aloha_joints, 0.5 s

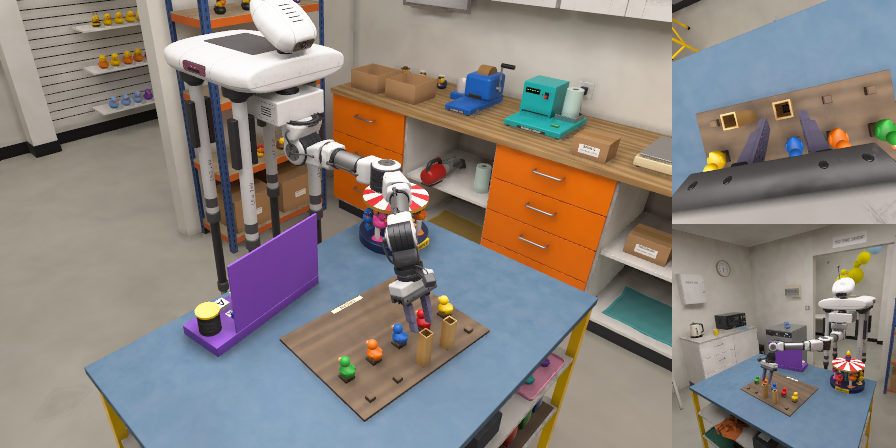R joints -7 92 87 55 -74 -78 -45, 947 -247 979, 37 -3 -93, -8 -100 -1, 42. Torso joints 672. Base. Camera 1500 -1070 1846, -61 60 -52, 70 72 0
[-0.116, 1.600, 1.517, 0.969, -1.293, -1.363, -0.788, 0.38, 0.672, 0.000, 0.000, 0.000]

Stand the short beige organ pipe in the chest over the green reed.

[-0.081, 1.558, 1.523, 0.896, -1.266, -1.320, -0.758, 0.38, 0.672, 0.000, 0.000, 0.000]
